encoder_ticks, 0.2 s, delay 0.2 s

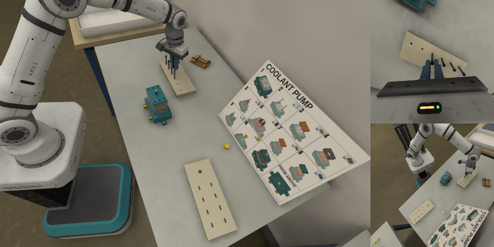R joints -35 38 82 0 58 -16, 567 354 105, 1 1 -100, -78 63 0, 9. Torso joints 485. Base. Camera 526 -362 693, 9 56 -83, 100 -8 5
1651,2484,2986,2050,2714,1862,9,485,0,0,2048

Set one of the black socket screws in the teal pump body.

1667,2375,3073,2047,2738,1645,1,485,0,0,2048
